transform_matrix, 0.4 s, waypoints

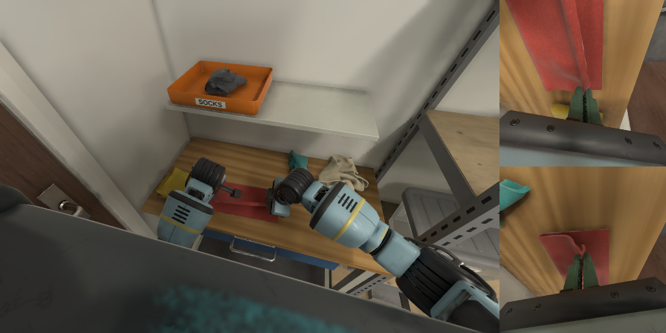R 466 48 846, 24 30 -92, -96 -10 -28, 5. L 441 260 849, 24 22 -94, -94 28 -18, 3. Base. Head 15 47. Camera 85 21 1443, 66 18 -73, 26 -97 0
right matrix: 0.177 -0.956 0.236 0.466 -0.948 -0.101 0.302 0.048 -0.265 -0.277 -0.924 0.846; gripper: 0.005
left matrix: -0.225 -0.943 0.244 0.441 -0.934 0.280 0.222 0.260 -0.278 -0.178 -0.944 0.849; gripper: 0.003
base: 0.000 0.000 0.000
head: 0.261 0.822

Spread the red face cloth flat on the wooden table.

right matrix: 0.172 -0.960 0.220 0.463 -0.949 -0.101 0.298 0.048 -0.264 -0.260 -0.929 0.842
left matrix: -0.228 -0.946 0.231 0.437 -0.935 0.279 0.221 0.259 -0.273 -0.166 -0.948 0.846; gripper: 0.004
